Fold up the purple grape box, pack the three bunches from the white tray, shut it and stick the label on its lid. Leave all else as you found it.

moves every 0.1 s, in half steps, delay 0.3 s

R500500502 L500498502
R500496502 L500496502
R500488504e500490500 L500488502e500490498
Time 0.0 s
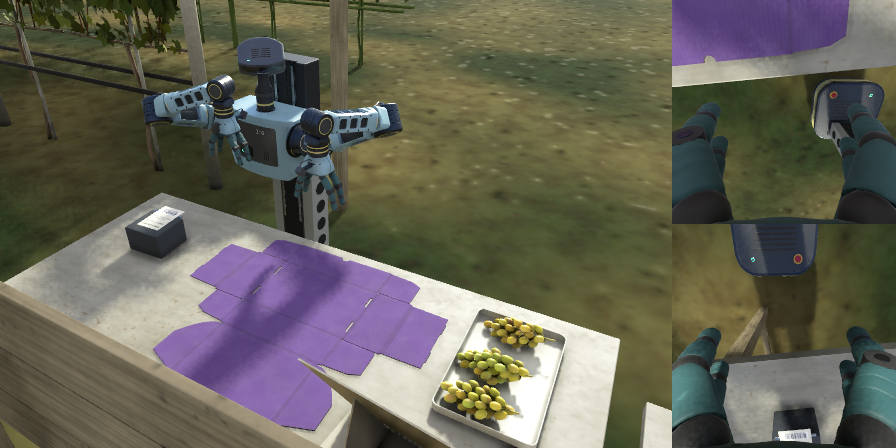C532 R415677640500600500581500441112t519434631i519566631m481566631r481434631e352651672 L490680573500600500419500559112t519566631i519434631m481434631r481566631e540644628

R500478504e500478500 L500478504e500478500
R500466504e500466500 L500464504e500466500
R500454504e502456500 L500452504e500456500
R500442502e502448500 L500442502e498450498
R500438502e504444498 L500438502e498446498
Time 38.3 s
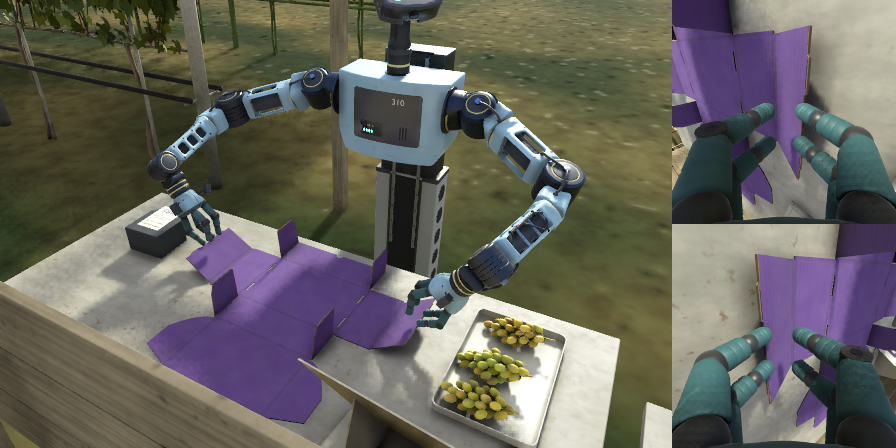C532 R416694549551580468568440459017t519483631i519516631m481516631r481483631e424635631 L547694470448580531568560459016t519517631i519484631m481484631r481517631e626639509

R498510502t499499501r500497501 L504512500t500501501r500502501
R479524514t499497502r500495502 L523526490t500504502r500504502e502500500
R468534522t499495502r500494502e500504496 L535534483t500505503r500505503
R466534522t500494503r500493503 L538536481t500506503r500507503
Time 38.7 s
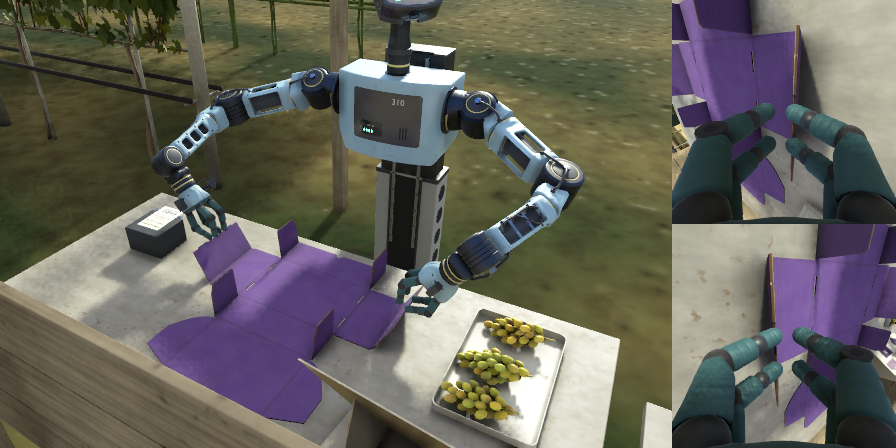C532 R420690546552579468568439459008t519491629i519516631m481516631r481491629e424634631 L542690473448579531568561459009t519509629i519484631m481484631r481509629e626638509

R469526518t500494502r500494502 L533528482t500506502r500506502
R475516516t500496502 L527518486t500505501r500505501
R483506513t500498500r500499500 L521506492t500502500r500502500
Lr500500499
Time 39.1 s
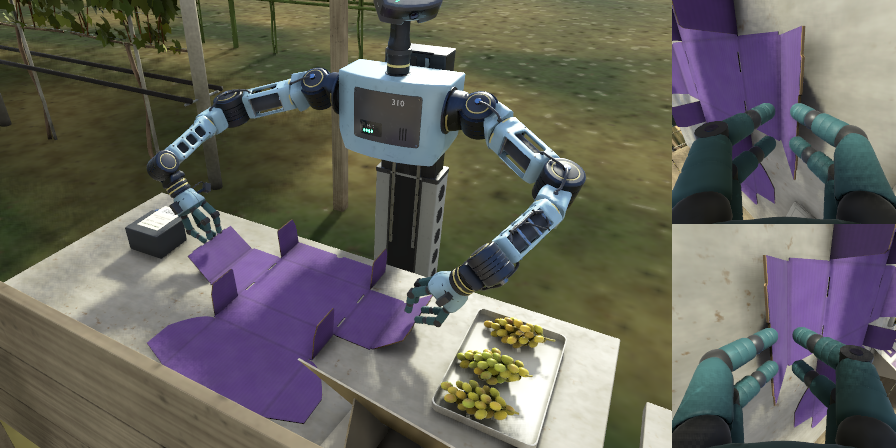C532 R415695549553579468568438460013t518486631i519516631m481516631r481485631e424635631 L548695469447579532567562459014t519514631i519484631m481484631r481514631e626638509

Rt500500499 Lt500499499
R500500502 Lr500499500
hold
hold
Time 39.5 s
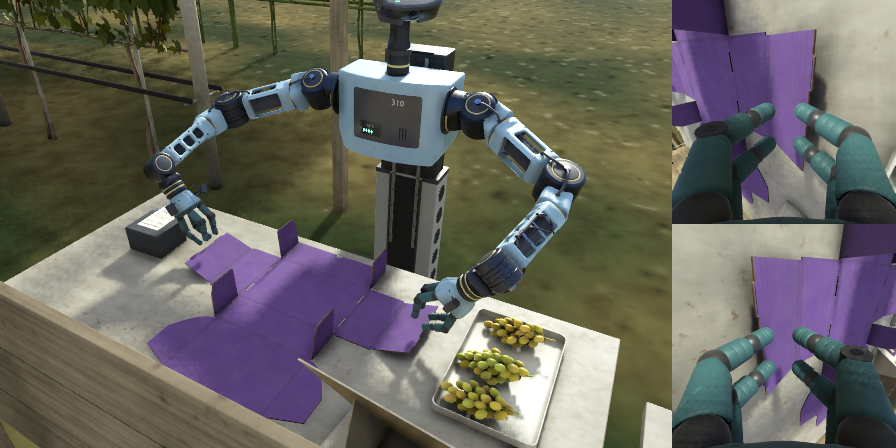C532 R412696551553579468567438460016t518483631i519516631m481516631r481483631e424635631 L551696468447579532567562459017t519517632i519484631m481484631r481517631e627638509

hold
R498530506t500494500i500507500m500507500r500494500 L506530500t500506500i500493500m500493500r500506500
R496556506t500486500i500515500m500515500r500486500 L510558499t500514500i500485500m500485500r500514500
R502562502 L504564502
R513544493 L491544507
R533520484 L470520520
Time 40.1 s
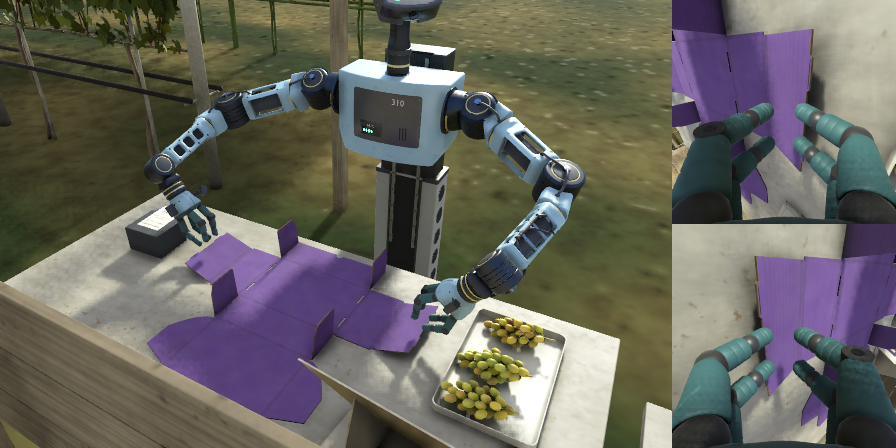C532 R412699551553579468567438460022t518480631i519519631m481519631r481481631e424636630 L551699468447579532567562459022t519519631i519481631m481481631r481519631e627639509

R550504474 L454504531r500502500
R565498467 L439498539
R571496459 L431494543
R575494458 L426494545
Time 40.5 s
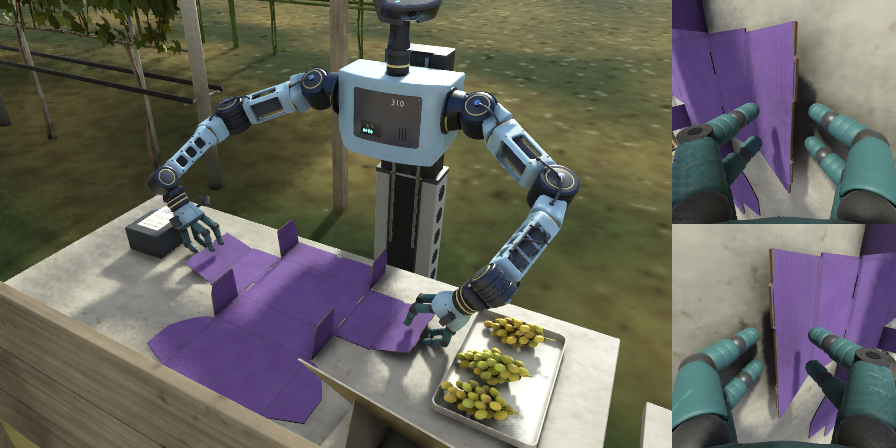C532 R414706549553579468567438460044t518470631i519530631m481530631r481470631e425639628 L549706469447579532567562459044t519530631i519470631m481470631r481530631e625642509

R573488459 L429490543
R559474468e497492490 L443476536e483496491
R544458477 L458460529
R536438481 L466438524
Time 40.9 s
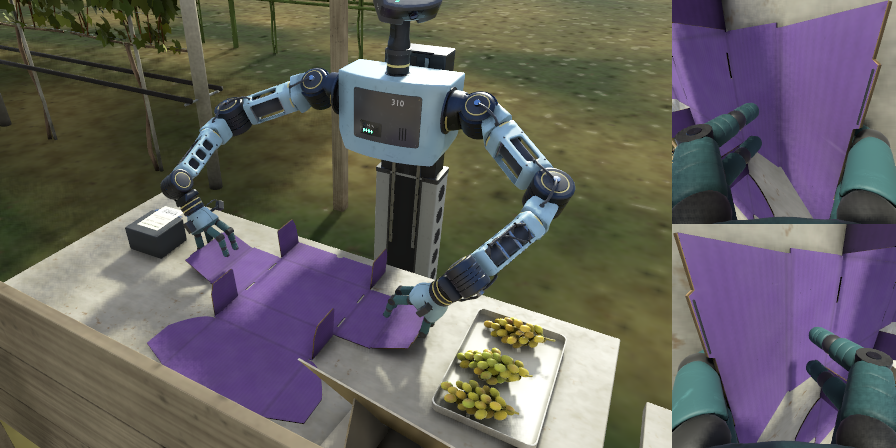C532 R426706542552579468568439459045t518469631i519531631m481531631r481469631e425640628 L537705476447579531568561459045t519530631i519469631m481469631r481531631e622644509

R538422481 L466422524
R550412472t501501500 L454410531
R565412465i500499500m500499500r500502499 L439412537r500498499
R578422456t500505499i500493499m500493499r500508498 L424424546t500497500i500504499m500504499r500495499
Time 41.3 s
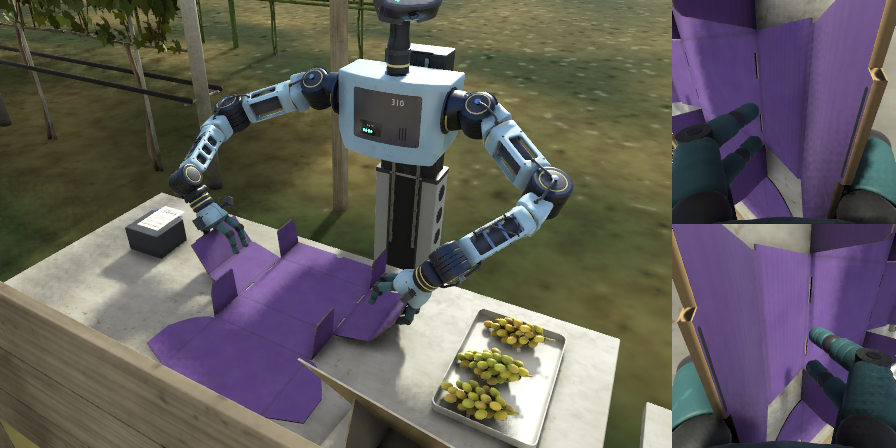C532 R433699538552579468568439459046t518468631i519531631m481531631r481468631e425638628 L530699480447579531568561459046t519532631i519469631m481469631r481532631e620642507

R586438452t500508499i500488498m500488498r500513498 L416438552t500494499i500509498m500510498r500490498
R582458454t500505499i500492499m500492499r500508499 L420456550e451494480
R567474465t500505499i500495499m500494499r500507499 L437474541t500495499i500508499m500508499r500491499
R527486488t500503500i500499500m500499500r500504500e499496484 L477486516t500497500i500503500m500502500r500495500
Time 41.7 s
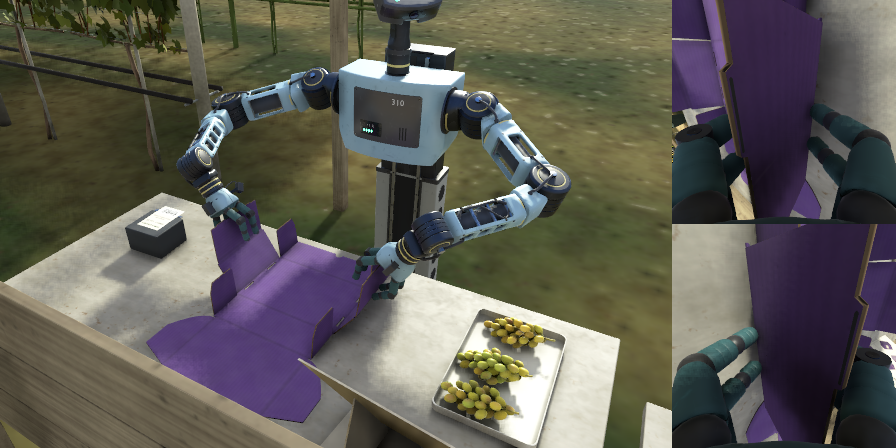C532 R443685532552579468568439459041t519470631i519527631m481527631r481471630e424635626 L519685486448579531568561459044t519531631i519471631m481471631r481531631e617640505

R485494513t500502501i500501501m500501501r500503500 L521494492t500499500i500499501m500499501r500497500
R443500536t500500501i500502501m500503501r500502500 L563502467i500497501m500497501r500499500
R422500550i500503501r500501500 L584500456t500501501
R418470550t500502500i500499500m500500501r500502500 L584470454t500499501i500500501m500500501r500498500
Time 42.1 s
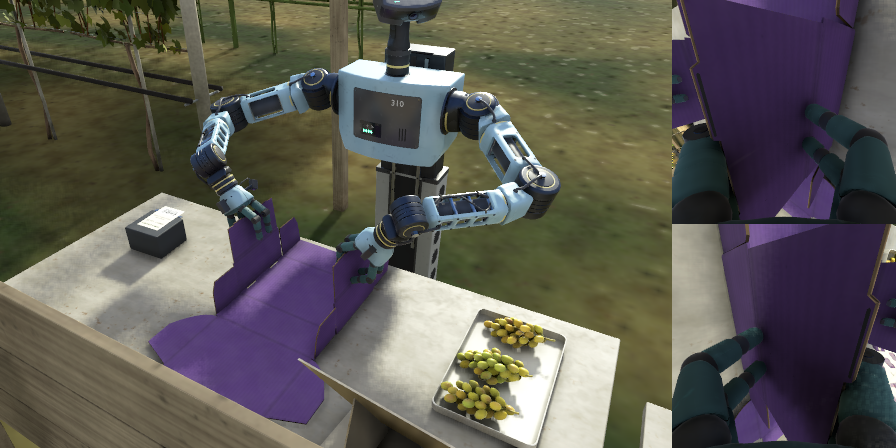C532 R452681527552579468568439459031t519474630i519522630m481521630r481474631e424636621 L510681492448579531568561459032t519526630i519478629m481479630r481526631e611639502

R429432541502500502500t500501500i500499500 L573432463r500499500
R448400518509498515500t500496500i500505500m500505500r500496500 L559400486t500504500i500493501m500493501r500505501
R467396491516498527500m500506500 L547392516r500505500
R490428453525500542500t500495500i500507500m500507500r500494500 L524416552502500502500i500494500
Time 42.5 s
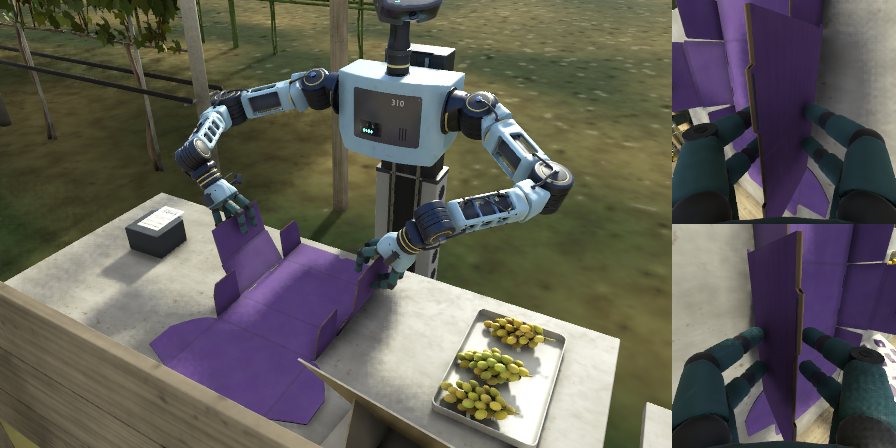C532 R440678534553579468567438460032t519475631i519523631m481523631r481476631e424633627 L523678485447579531567562459034t519526631i519476631m481477631r481526631e618637505

R508472416530500550500 L502448582506500506500r500502500
R520514389532502555500e528484338 L478484609507500509500e525492512
R525538380532502555500 L465506622507500511500
R519554387526502550500 L456518631507502513500
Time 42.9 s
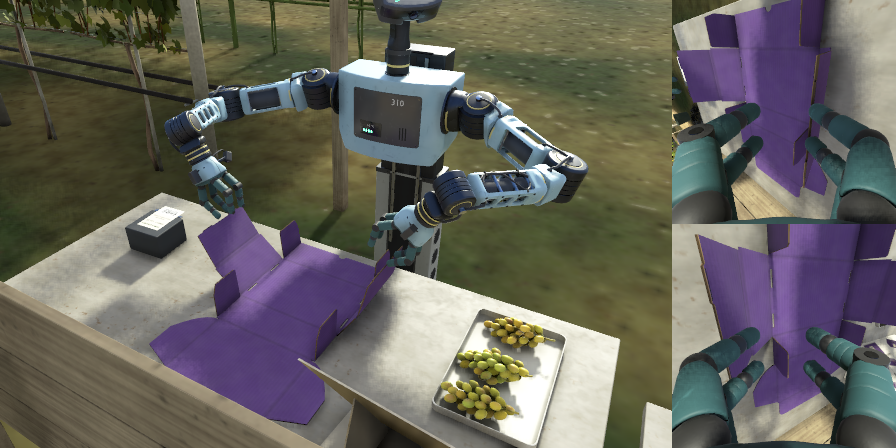C532 R434664532540588476576453455042t519470631i519528631m481529631r481471631e423628622 L529663488446578531567562460044t519530631i519470631m481470632r481530631e625631506

R508566400521500542500 L453520637509502513500
R495574413516500533500 L451520639509502513500
R488574427510500525500 L448522636509500513500
R488554451 L442526630509500513500
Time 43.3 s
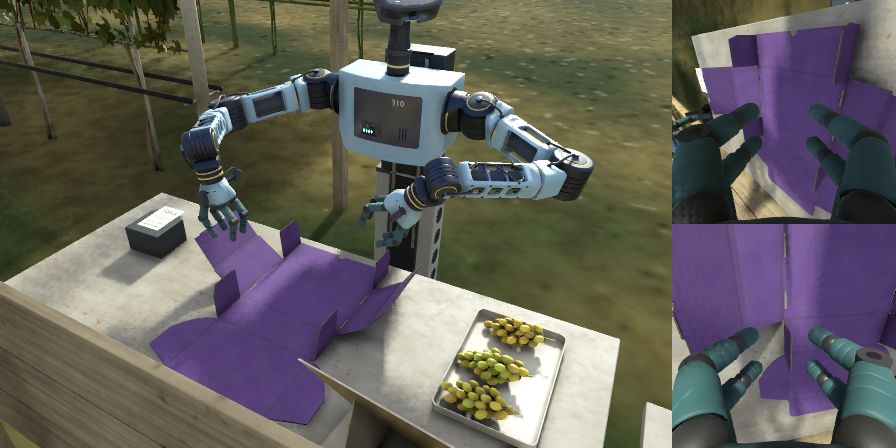C532 R437671513514599493585485449044t519469631i519530631m481530631r481470631e428626596 L524664507442574534564567462045t519531631i519470631m481470632r481531631e629631508

L434528623507500513500
L427530619507500511500
L417534614505500510500e411552481
R500500502 L411538610505500510500
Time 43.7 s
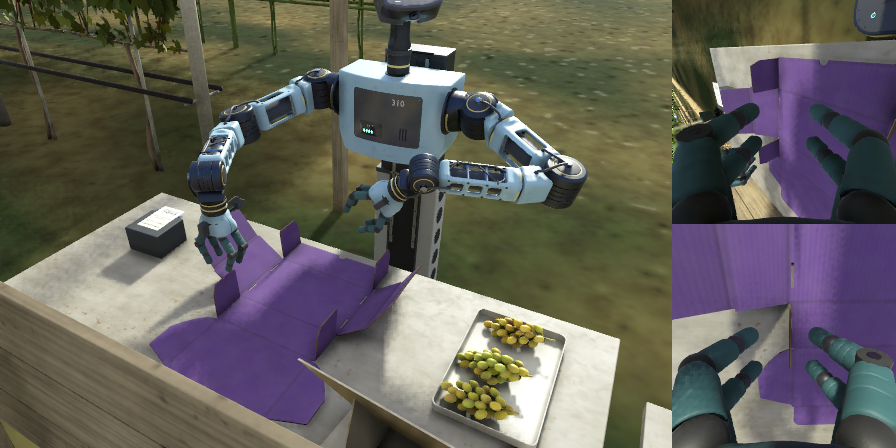C532 R435682502502600500586499449044t519469631i519530631m481530631r481470631e439628579 L515668529437569537559573465045t519531631i519470631m481470632r481531631e626635508

R500500500500500502500 L412536600505502510500
L438526572
L467512542
hold
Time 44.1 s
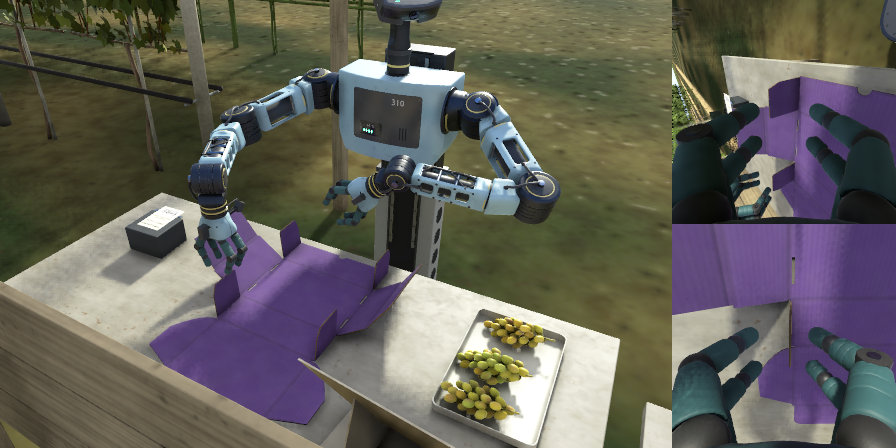C532 R434683501500600500586499449044t519469631i519530631m481530631r481470631e440628578 L501674547434564539555577467045t519531631i519470631m481470632r481531631e613644505

hold
hold
hold
L500500502
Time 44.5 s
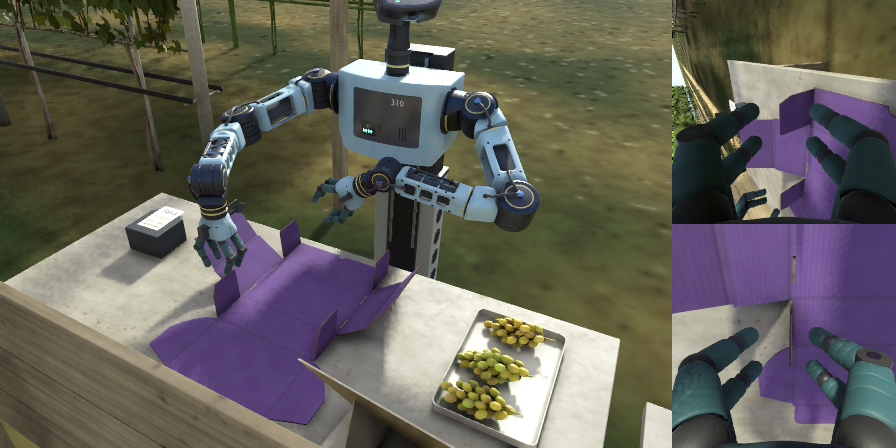C532 R434683501500600500586500449044t519469631i519530631m481530631r481470631e441628578 L495676554433562541553579468045t519531631i519470631m481470632r481531631e604649505

hold
L500502502
hold
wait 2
R504522500 L469524536502500504500t500495500i500505500m500506500r500495500
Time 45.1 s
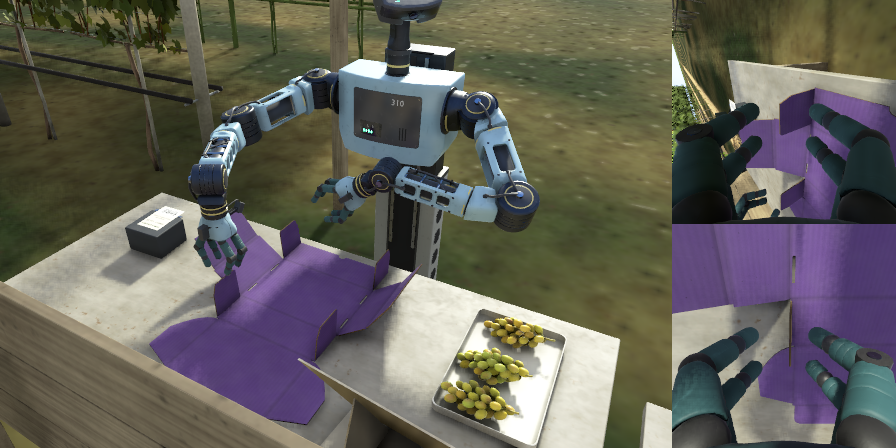C532 R434683501500600500586500449044t519469631i519530631m481530631r481470631e441628578 L495676554433562541553579468045t519531631i519470631m481470632r481531631e603650505

R506548498 L439550568504500506500
R508568497 L419570592506500506500t500495500i500505500m500506500r500495500
R508570497 L416578596504498506500t500499500i500501500m500502499r500499500
R506550498 L425582589t500493499i500510498m500511497r500490498
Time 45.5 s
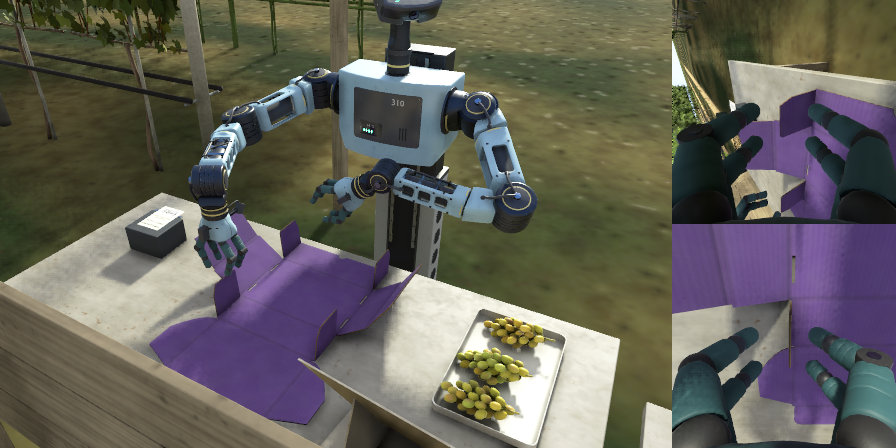C532 R435685501500600500586500449044t519469631i519530631m481530631r481470631e441628578 L492678556432561541552579469041t519528631i519471631m481472632r481529631e602650506

L438582578t500498500i500503500m500501500r500497500
R504506502 L460558551500500502500t500494499i500509498m500510498r500490498
L482532527t500501501i500498501m500497501r500502501
L495510510
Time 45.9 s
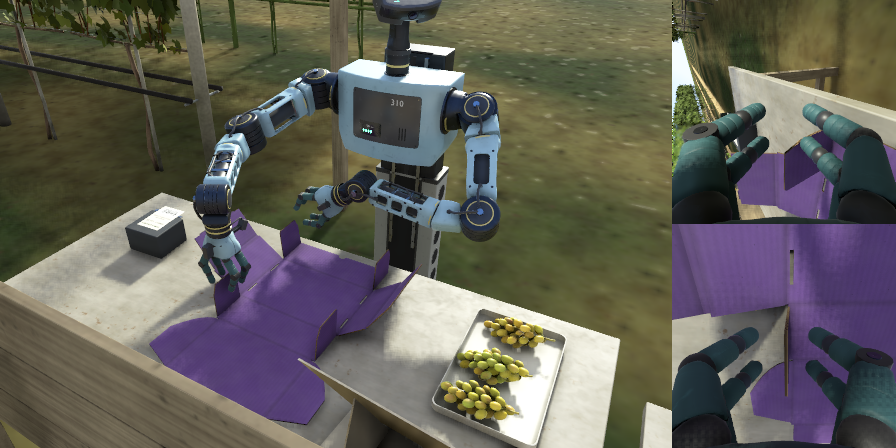C532 R435695500500600500586500449044t519469631i519530631m481530631r481470631e443633576 L479691571430558542550582471029t519523631i519478630m481479630r481523631e588662513

Lr500504501
hold
hold
Lm500499500
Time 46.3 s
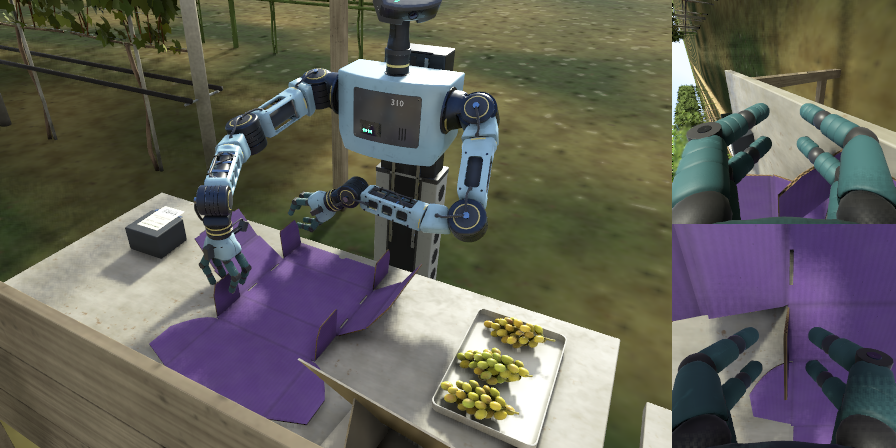C532 R436696500500600500586500449044t519469631i519530631m481530631r481470631e443633576 L475697576430558542549582471028t519522631i519478631m481479631r481522631e582667519

hold
L504498500
hold
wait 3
Rm500490501r500509501
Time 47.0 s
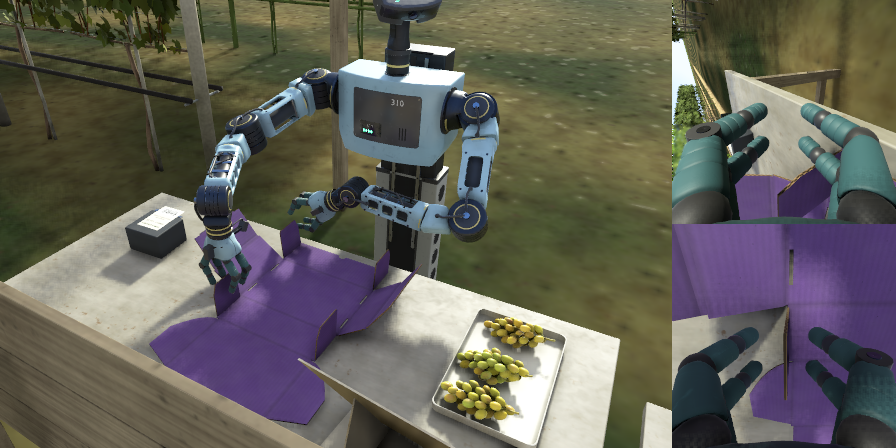C532 R436696500500600500586500449044t519469631i519530631m481530631r481470631e443633576 L475697576430558542549582471029t519523632i519477631m481477631r481523631e582667519

Rm500483496r500517496
Rm500483496r500517496
Rm500484495r500516495
Rm500484493r500516493
Rm500485493r500515493
Rm500485492r500515492
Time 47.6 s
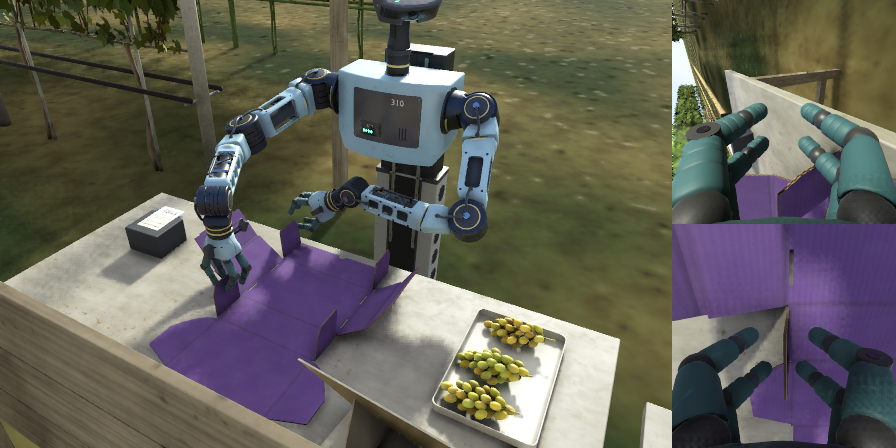C532 R436696500500600500586500449044t519469631i519530631m481517629r481483629e443633576 L475697576430558542549582471029t519523632i519477631m481477631r481523631e582667519

Rm500486492r500514492
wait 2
R502502502 L495500490
R502506502m500486492 L488500477
R502508502 L484498473
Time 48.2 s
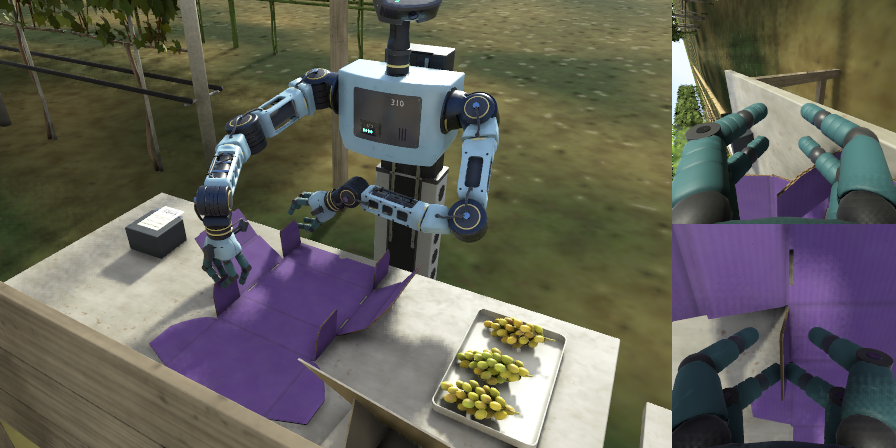C532 R436696500500600500586500449044t519469631i519530631m481507625r481493625e443633576 L475697576430558542549582471029t519523632i519477631m481477631r481523631e582667519

L486494473
L488484477
R502504502 L486474475
L482464467
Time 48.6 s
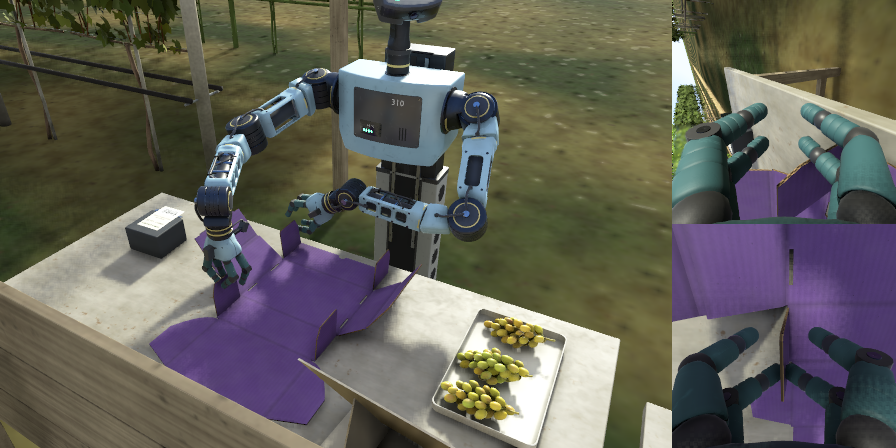C532 R436696500500600499586500449044t519469631i519530631m481506625r481493625e444634576 L473697572430558542549582470029t519523632i519477631m481477631r481523631e581666518

L475456456
L470456446r500504501
L465460437r500505501
L459468431r500506501
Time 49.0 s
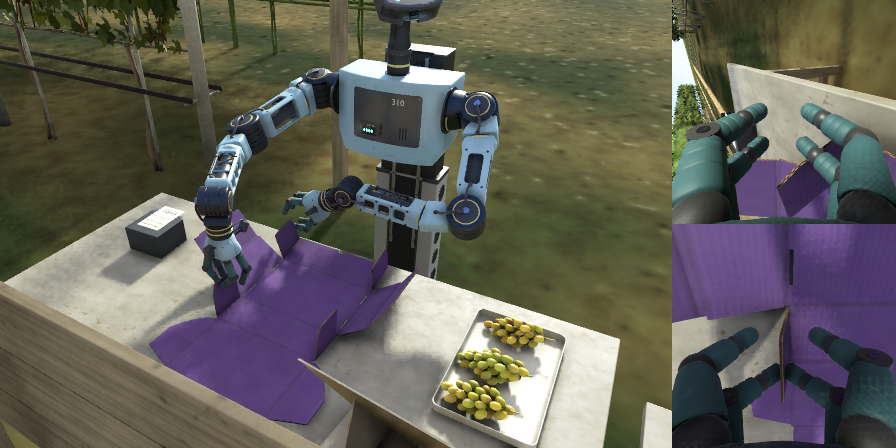C532 R436696500500600499586500449044t519469631i519530631m481506625r481493625e444634576 L471692569430558542550582471029t519523632i519477631m481477631r481520631e580663516

L457478427r500508502
L454492422r500509502
L454504420r500511502
L454518420r500512502
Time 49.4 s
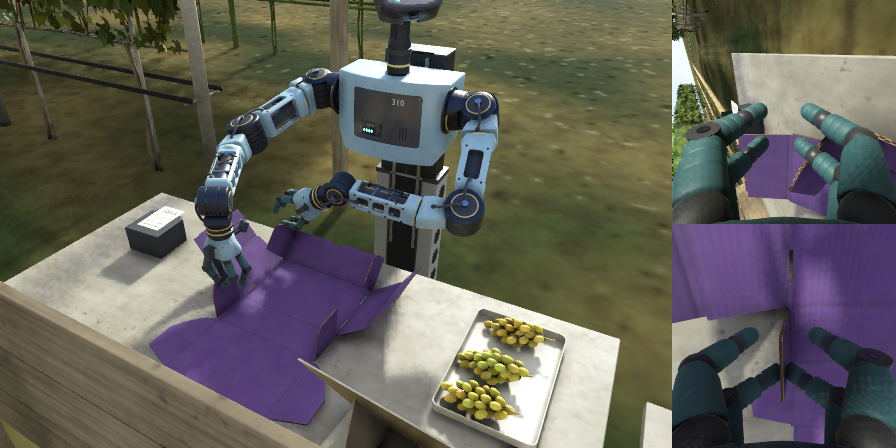C532 R436696500500600499586500449044t519469631i519530631m481506625r481493625e444634576 L465686559430558542550582471029t519523632i519477631m481477631r481518630e577658512

L459528429r500514503
L472528450t500503500
L484524477t500508501r500509501
L505502516t500511502
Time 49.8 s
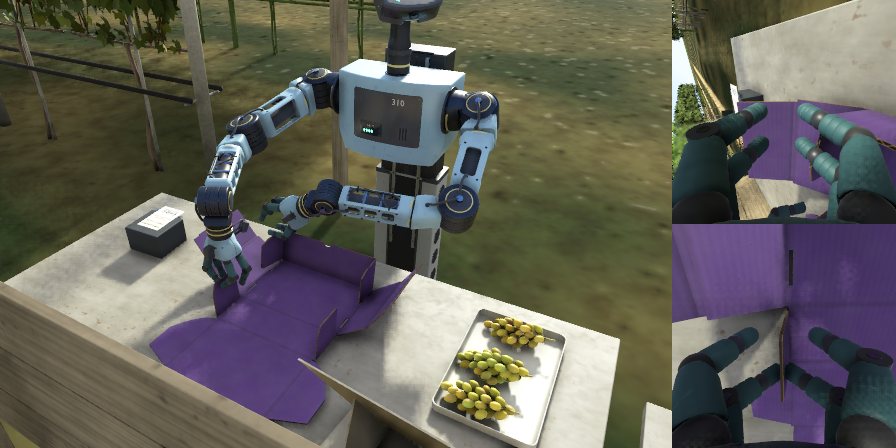C532 R436696500499600499586500449044t519469631i519530631m481506625r481493625e444634576 L458685546430558542550582471024t519518630i519477631m481477631r481521630e572654511

L528478552t500512502e525496486
L546468586t499513502r500511502
L563472601498500504500r500512502
L577492600485500507500t500499500
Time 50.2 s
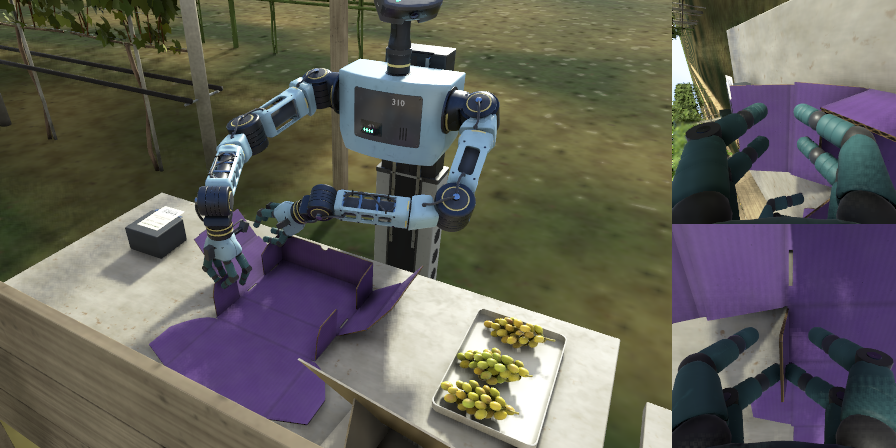C532 R436696500500600499586500449044t519469631i519530631m481506625r481493625e444634576 L456685543430559542550581470025t519519630i519477631m481477631r481521630e570654512

L585512591471500512500t500495500
L590530579457500517500r500503501
L587540567448498520500r500495500
L576560550438496521500r500492499
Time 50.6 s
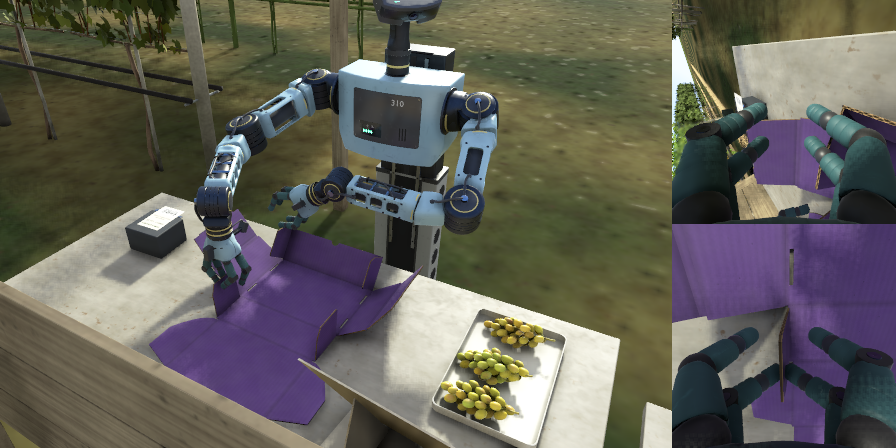C532 R435696500500600499586500449044t519469631i519530631m481506625r481493625e443634576 L466682558429559538549581466034t518527631i519477631m481477631r481530632e575654509

L562572535434494523500r500492499
L539556519448496518500r500495499
L519530509
hold
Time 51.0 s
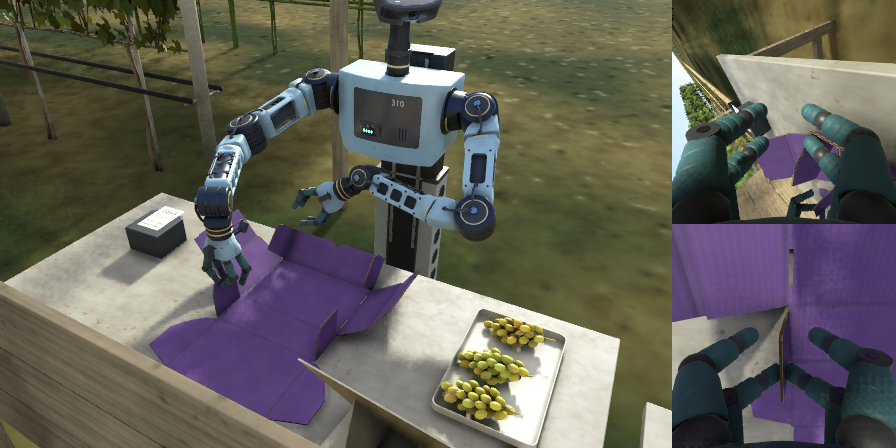C532 R436696500500600499586500449044t519469631i519530631m481506625r481493625e444634576 L480690568422560519541572443030t518523631i519477631m481477631r481527632e585662513

hold
hold
L502500500
L497516490494500504500
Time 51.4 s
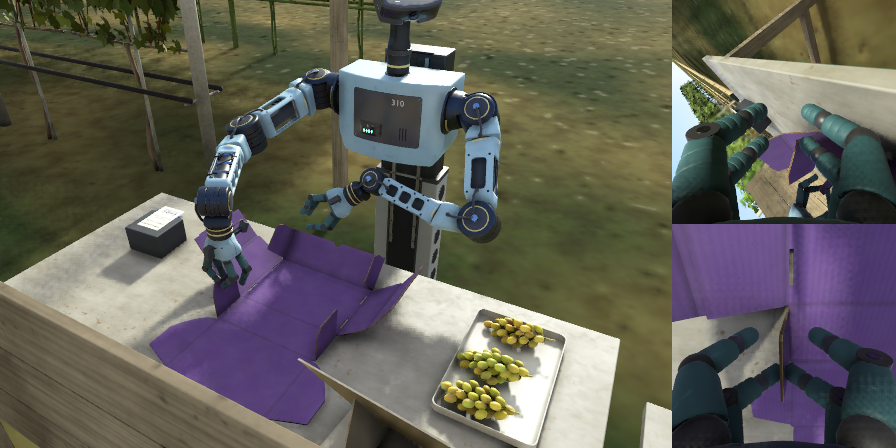C532 R436696500500600499586500449044t519469631i519530631m481506625r481493625e444634576 L483696569418557508537563432030t518523631i519477631m481477631r481524631e589668518

R504502506 L488548473485500509500
L481554458481498511500
R504502506 L477528456
R504500506 L477494456
R505498508 L474472452500500500500
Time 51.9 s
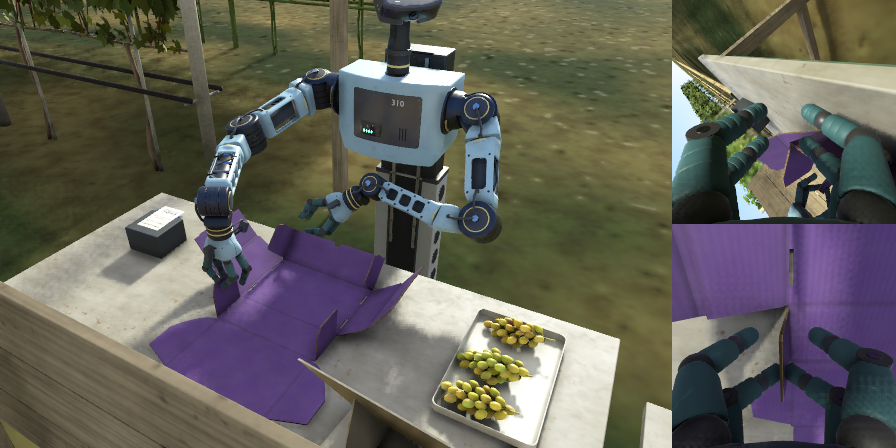C532 R436696500500600499586500449044t519469631i519530631m481506625r481493625e443634576 L482700566417555505536561429030t518523631i519477631m481477631r481524631e590669519

R507496511 L470470450504500498500
R511492515 L470476448506500496500
R514488523e481492519 L475486456506500496500r500499500
R520484532 L482492467
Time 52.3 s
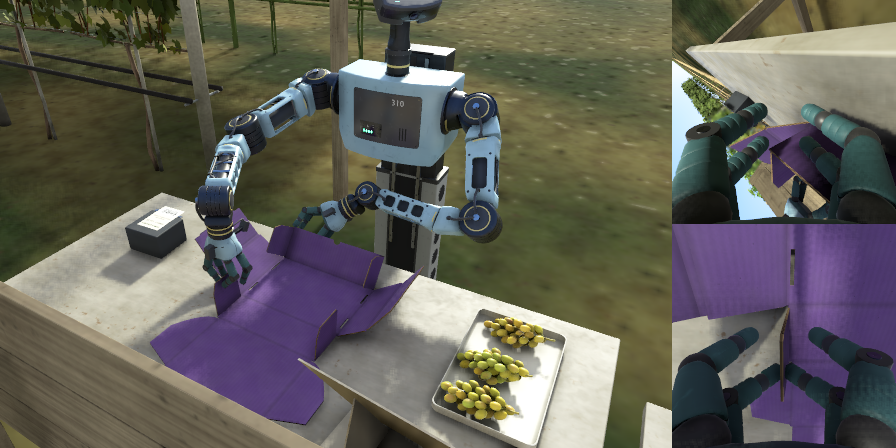C532 R436696501500600499586500449044t519469631i519530631m481506625r481493625e443634577 L478700558415553503535559427030t518523631i519477631m481477631r481524631e590667518

R527484540 L490498479502500498500r500502500
R532486551 L495502490r500504501
R536492557 L496504496r500506501
R539498563 L498506498r500508502
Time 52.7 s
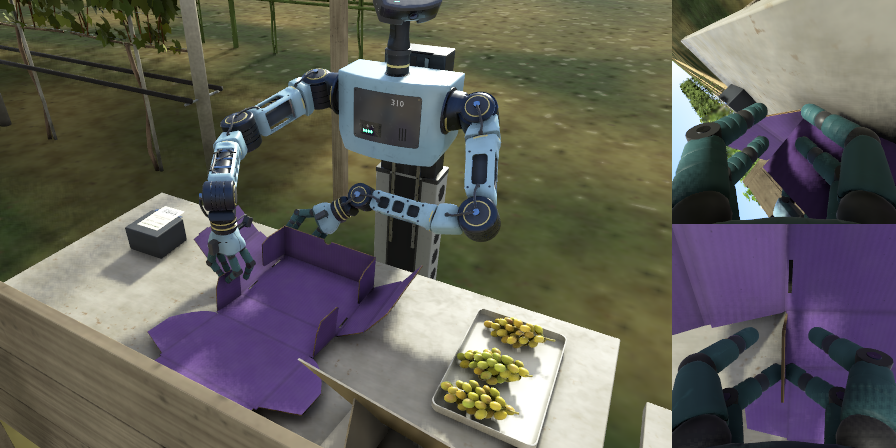C532 R438694504499600499586500449044t519469631i519530631m481506625r481493625e440633580 L474698552416555505536561429030t518523631i519477631m481477631r481519630e587663514

R541510565 L498506498r500509502
R541522565 Lr500510502
R537534561 Lr500510503
R534544555 Lr500510503
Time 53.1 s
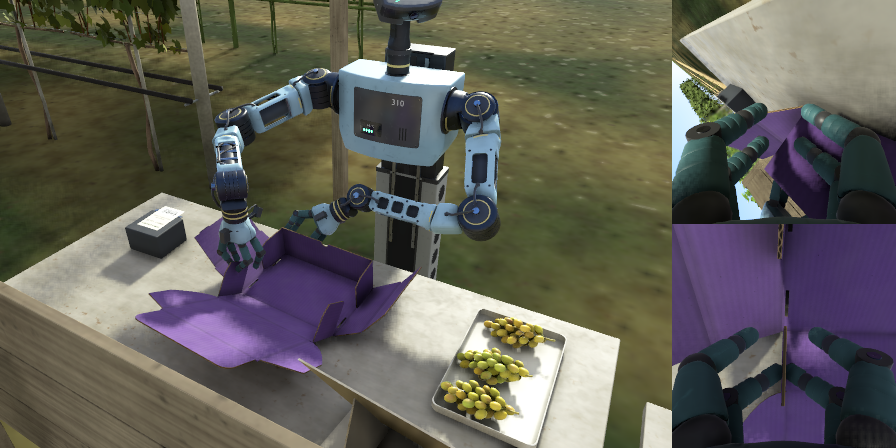C532 R444693513499600499586500449044t519469631i519530631m481506625r481493625e434633588 L473698551417555505536561429030t518523631i519477631m481477631r481518630e587662513

R531548546 Lr500509502
R525548538
R518538529
hold
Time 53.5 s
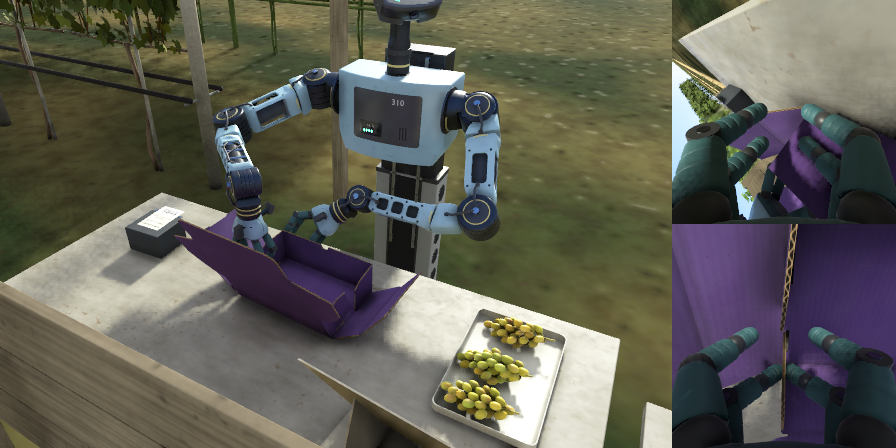C532 R449697522499600499586500449044t519469631i519530631m481506625r481493625e430636596 L473699551417555505536561429030t518523631i519477631m481477631r481524632e587662513

R507510511 Lr500502501
hold
R504504504 Lr500501500
Lr500499500
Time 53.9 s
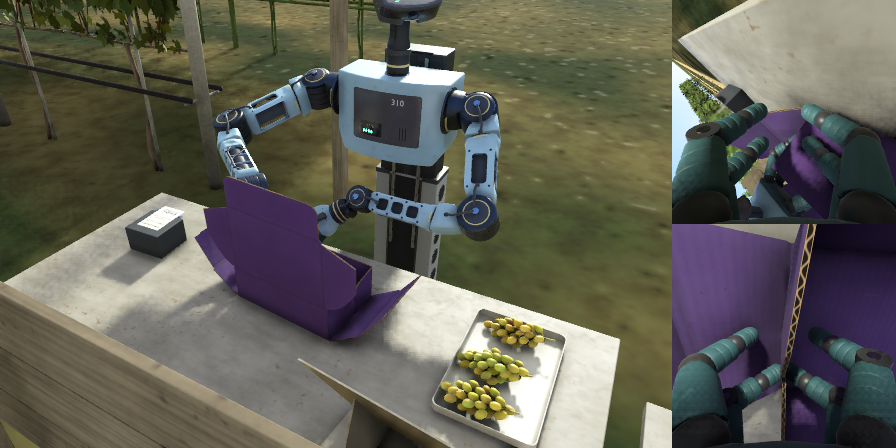C532 R452703526500600499586500449044t519469631i519530631m481506625r481493625e430638599 L473699551417555505536561430030t518523631i519477631m481477631r481527632e587662513

Rt500508500i500492500
Rt500517500i500491501 Lr500499500
Rt500523496i500483496 Lr500498500
Rt500523493i500484495 Lr500498499
Rt500523491i500484495 Lr500498499
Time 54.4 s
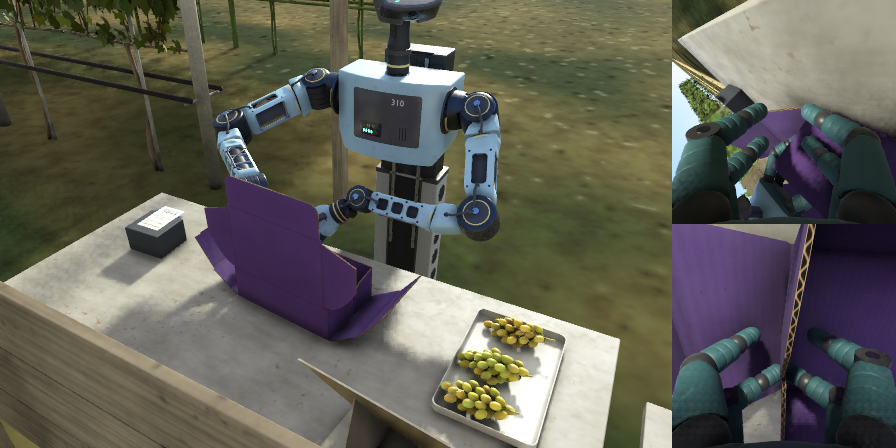C532 R452703526500600499586500449037t519473631i519527631m481506625r481493625e430638599 L473699551417555505536561430030t518523631i519477631m481477631r481526632e587662513

Rt500519492i500485493 Lr500498499
Rt500519491i500485493
Rt499520487 Lr500499500
Rt499521484
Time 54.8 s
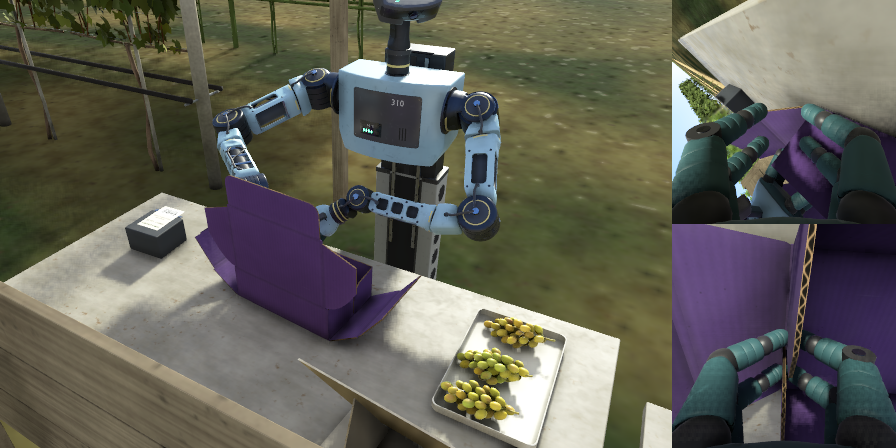C532 R452703526500600499586500449000t519499626i519513628m481506625r481493625e430638599 L473699551417555505536561430030t518523631i519477631m481477631r481524631e587662513

hold
hold
R504506502496500504500
R506510502492500505500 L504498502500502500500r500500501
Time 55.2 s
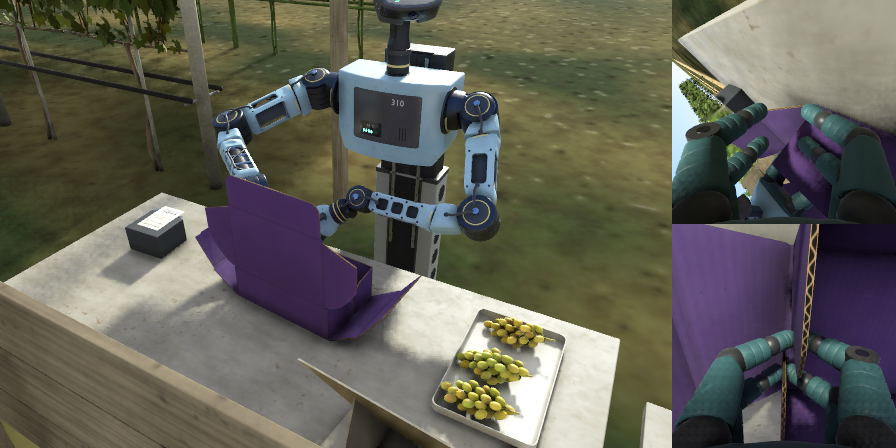C532 R452703526500600499586500449000t518504625i519517628m481506625r481493625e430638599 L473699551417555505536561430030t518523631i519477631m481477631r481523631e587662513

R506514502489500507500 L522496506504506500500
R504514502489500507500 L544492507508510499500
R504514502 L564490509514512495500
L576488502517512487500e553448462
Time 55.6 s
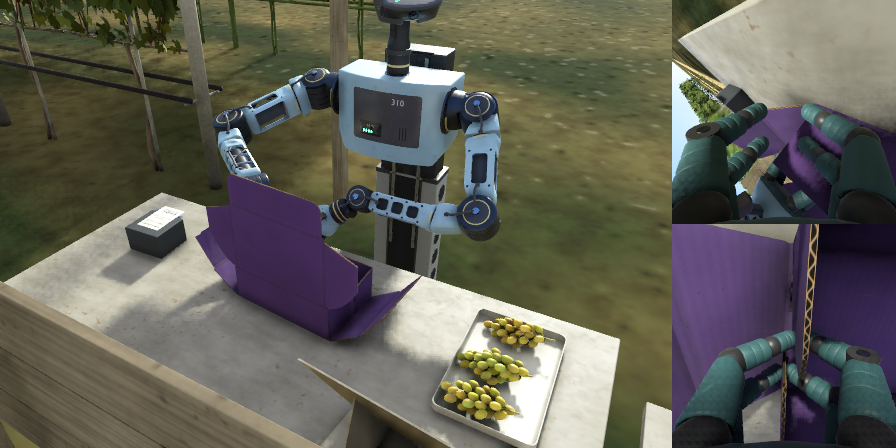C532 R452704526498600496586500449000t518505624i519518629m481506625r481493625e430639600 L473699551417555505536561429030t518523631i519477631m481477631r481522631e587662513

Re500498496 L583482486522506474500e548422451
L591478467525500460500
L600474447528494448500
R502510504 L609474434528492442500
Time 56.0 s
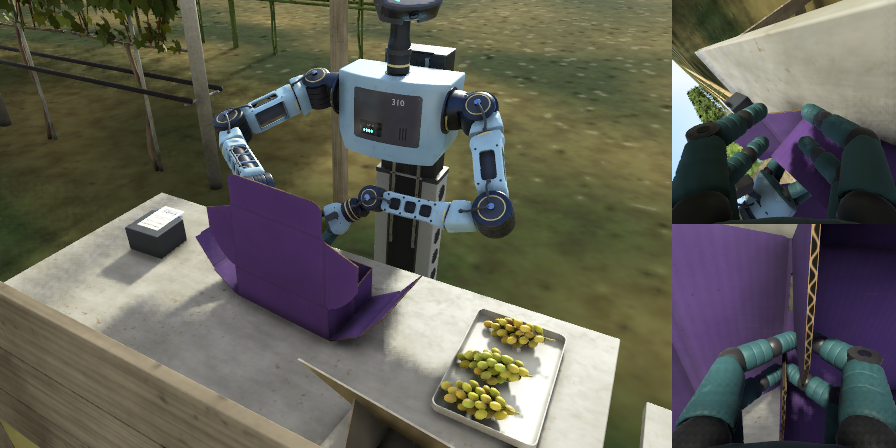C532 R453704526496600492586500449000t518506623i519519629m481506625r481493625e429639601 L484697552420558514534565432030t518523631i519477631m481477631r481523632e594658509

L614478424528494450500
L617484419525496464500
L617490417522498478500
L617494413517500487500
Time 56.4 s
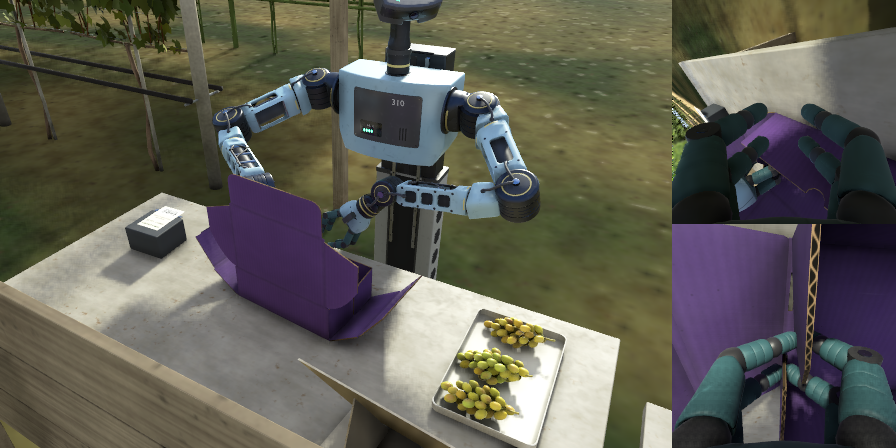C532 R453704526496600492586500449000t518506623i519519629m481506625r481493624e429638601 L500694543438575522554562443030t518523631i519477631m481477631r481523632e602641502

L615500410517500493500
L615504408516500499500
L613512408518502505500
L611518406519502513500
